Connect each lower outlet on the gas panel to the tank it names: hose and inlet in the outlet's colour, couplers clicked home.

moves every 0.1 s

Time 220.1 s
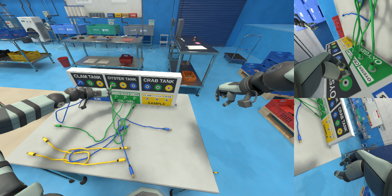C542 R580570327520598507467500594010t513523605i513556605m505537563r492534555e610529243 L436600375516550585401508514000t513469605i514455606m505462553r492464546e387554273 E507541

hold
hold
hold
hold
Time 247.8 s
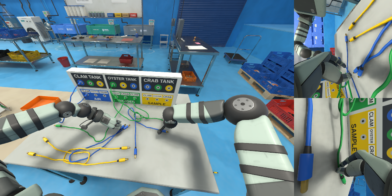C542 R539636350547586518470497595000t513533606i513546606m505538553r492536547e568550295 L456625330533583545416504554011t513477604i513444605m505464562r492466555e384559270 E507541

L500512499502506500500
L501507499
hold
hold
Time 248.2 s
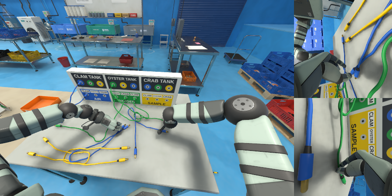C542 R539636350547586518470497595000t513533606i513546606m505538553r492536547e568550295 L456628330534583545418503557011t513477604i513444605m505464562r492466555e385560272 E507541

hold
L499503499499498501500t500502500i500498500
L499507499498497501500
L498513499498496501500t500502500
L498516499498496502500
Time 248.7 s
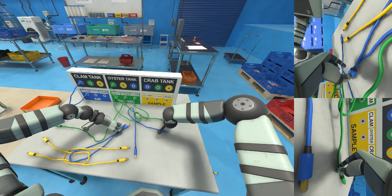C542 R539636350547586518470497595000t513533606i513546606m505538553r492536547e568550295 L456631330532584544416504554014t513479604i513442605m505463562r492466555e385561272 E507541

L499516499
L501512499
L501508499500500500500
L501504499
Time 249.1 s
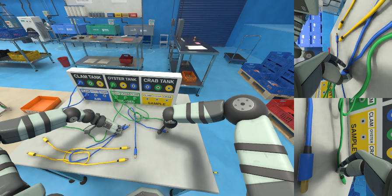C542 R539636350547586518470497595000t513533606i513546606m505538553r492536547e568550295 L455637330530585543415503552014t513479604i513442605m505463562r492466555e386562274 E507541

hold
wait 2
L500499499
Lt500498500
L500499499t500495500i500503500
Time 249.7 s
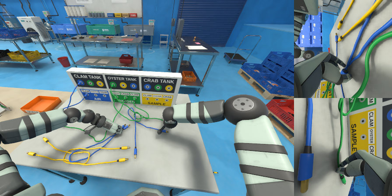C542 R539636350547586518470497595000t513533606i513546606m505538553r492536547e568550295 L455637330530585543415503552014t513479604i513442605m505463562r492466555e386562274 E507541

Lt500495500
Lt500495500i500504500
Lt500496500i500504500
Lt500496500i500504500
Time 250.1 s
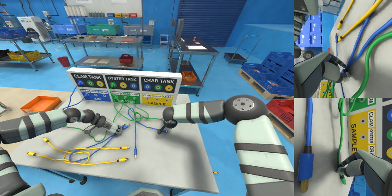C542 R539636350547586518470497595000t513533606i513546606m505538553r492536547e568550295 L455637330530585543415503552006t513473604i513445605m505464562r492466555e386562274 E507541

Lt500496500i500504500
Lt500496500i501505500
Lt500501500i501505500
Li501506500
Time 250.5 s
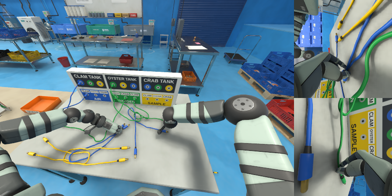C542 R539636350547586518470497595000t513533606i513546606m505538553r492536547e568550295 L455637330530585543415503552003t513471605i513448606m505464562r492466555e386562274 E507541

Li501507500
Li501507499
Li501508499
Li501508498
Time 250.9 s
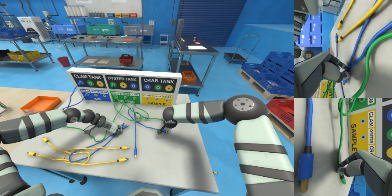C542 R539636350547586518470497595000t513533606i513546606m505538553r492536547e568550295 L455637330530585543415503552002t512474605i514454606m505464562r492466555e386562274 E507541

hold
Li500504499
Lt501489497i501509496m500500499r500500499
Lt502481494i503517493m500500497r500500497
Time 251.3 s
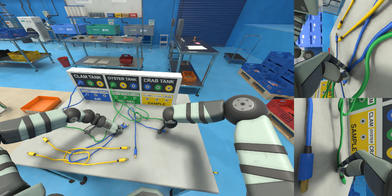C542 R539636350547586518470497595000t513533606i513546606m505538553r492536547e568550295 L455637330530585543415503552002t512474605i514456606m505463562r492466555e386562274 E507541

Lt503476491i505523489
Lm500500497
Lm500500497r500500498
Lt502477491r500500498
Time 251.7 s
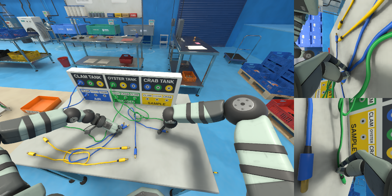C542 R539636350547586518470497595000t513533606i513546606m505538553r492536547e568550295 L455637330530585543415503552000t513472605i514457605m505463558r492466552e386562274 E507541

Lm500500497r500500498
Lr500500498
L500499499t503476490i505523488m500500497r500500498
L500496499
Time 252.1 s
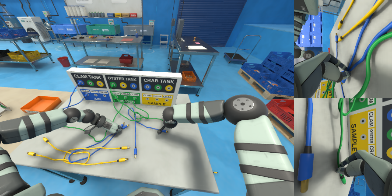C542 R539636350547586518470497595000t513533606i513546606m505538553r492536547e568550295 L455637330530585543415503552000t512472605i514457605m505463555r492466550e386562274 E507541

L499493500500499500500r500499498
L497488501501498500500t503476490m500499499
L492482504501496499500
L485477507501493499500
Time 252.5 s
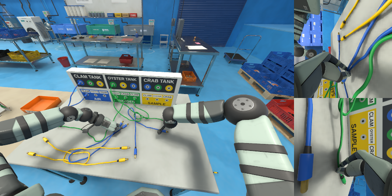C542 R539636350547586518470497595000t513533606i513546606m505538553r492536547e568550295 L453633331529585545413504549000t512472605i514457605m505463553r492465548e384561271 E507541

L478474512502491499500r500499499
L472475518502489500500
L467477523502487500500
L465480527501487500500
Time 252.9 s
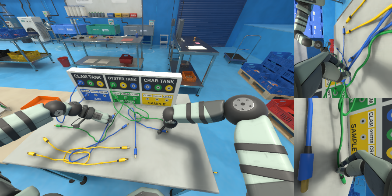C542 R539636350547586518470497595000t513533606i513546606m505538553r492536547e568550295 L441623339522583551406503535000t512472604i514457605m505462553r492464547e381562265 E507541

L463482530501487500500
L463483532500487500500
L464486533500488500500
L467489535501490499500
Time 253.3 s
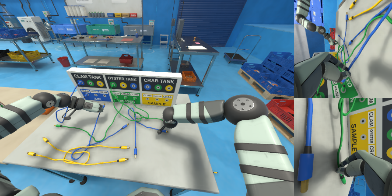C542 R539636350547586518470497595000t513533606i513546606m505538553r492536547e568550295 L424616352513583554401504517000t512472604i514457605m505462553r492464547e382559266 E507541

L473494535502493498500
L480498536503495498500
L486504534504498498500
L492510529504500498500
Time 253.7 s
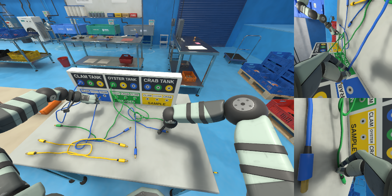C542 R539636350547586518470497595000t513533606i513546606m505538553r492536547e568550295 L414616368511581558401507510000t513472604i514457605m505462553r492464547e388559276 E507541

L497513523503501498500
L500512516
L501510509501500499500
L501507503
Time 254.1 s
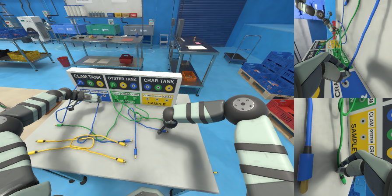C542 R539636350547586518470497595000t513533606i513546606m505538553r492536547e568550295 L413621375513579560401509511000t513472604i514457605m505462553r492464547e392564283 E507541

L501504501501500500500
hold
hold
hold
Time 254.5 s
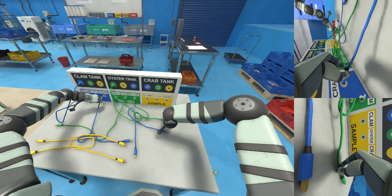C542 R539636350547586518470497595000t513533606i513546606m505538553r492536547e568550295 L413623376514578561401509511000t513472604i514457605m505462553r492464547e393565284 E507541

L502500499
L504501501
L505502503
L505503504
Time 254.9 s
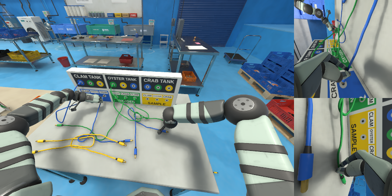C542 R539636350547586518470497595000t513533606i513546606m505538553r492536547e568550295 L414624377513578561401509511000t513472604i514457605m505462553r492464547e393565285 E507541

L505502503
L503501501
L502499500
hold
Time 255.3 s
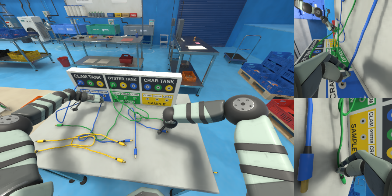C542 R539636350547586518470497595000t513533606i513546606m505538553r492536547e568550295 L415625378513578561401509511000t513472604i514457605m505462553r492464547e394566286 E507541

hold
hold
L501499500
L501499501
L502499502
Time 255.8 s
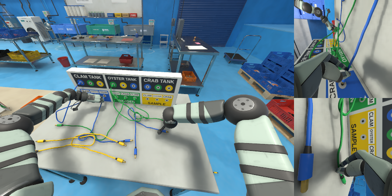C542 R539636350547586518470497595000t513533606i513546606m505538553r492536547e568550295 L415625379514578561401509511000t513472604i514457605m505462553r492464547e395566287 E507541

L502498504
L502497504
L502496503500499500500
L502494503500498500500
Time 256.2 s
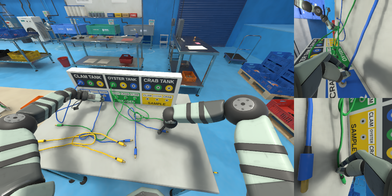C542 R539636350547586518470497595000t513533606i513546606m505538553r492536547e568550295 L415624380513579560401509510000t513472604i514457605m505462553r492464547e396567289 E507541

L502492503501497500500
L502492503501497500500
L501493503
hold
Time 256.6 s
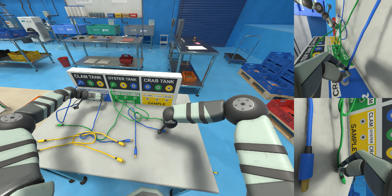C542 R539636350547586518470496595000t513533606i513546606m505538553r492536547e568550295 L415622382511579561401509507000t513472604i514458605m505462553r492464547e396566289 E507541

hold
hold
L501497501503499500500t503472487i506527484
L501497502505499500500t505464480i508535476
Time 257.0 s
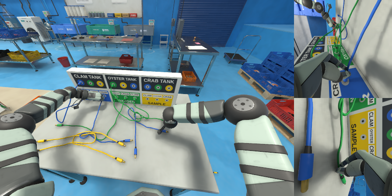C542 R539636350547586518470497595000t513533606i513546606m505538553r492536547e568550295 L415622382511578561401509506000t513472604i514458605m505462553r492464547e396566288 E507541

L501497502506500500500t505463479i508536474
L501497503507500500500
L501497505506499500500t505463479i508536474m500500499
L502497507505499499500
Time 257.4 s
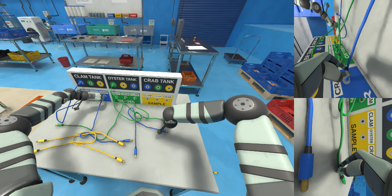C542 R539635351547586518470496595000t513533606i513546606m505538553r492536547e568550296 L414622382510574567401509506000t513471604i515458605m505462553r492464547e394567286 E507541

L503497510
L503497512
L503497514
L503497513
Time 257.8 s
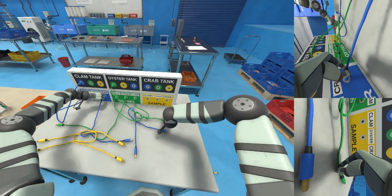C542 R539636351547586518470496595000t513533606i513546606m505538553r492536547e568550296 L415623385511573568401509506000t514471604i515460605m505462552r492464547e396568289 E507541

Lt504462478i508534474
hold
hold
hold
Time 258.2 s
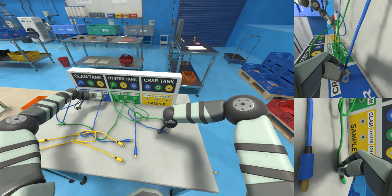C542 R539635351547586518470496595000t513533606i513546606m505538553r492536547e568550296 L415623385511573568401510506000t517469604i515463603m505462552r492464547e396569289 E507541

Li507530476
Rt502524489i505475488m500500501r500500501 L502492505t501468482i506527480m500500501r500500501
Rt501511495i502488495m500499504r500499504 L501492501t498482492i502511493m500501504r500501504
Rt500496498i500504498m500500506r500498506 L501492499t496501500i498490501m500501507r500500506
Rt500491499i499510499m500499507r500500506 Lt496509501i497482502m500499507r500502507
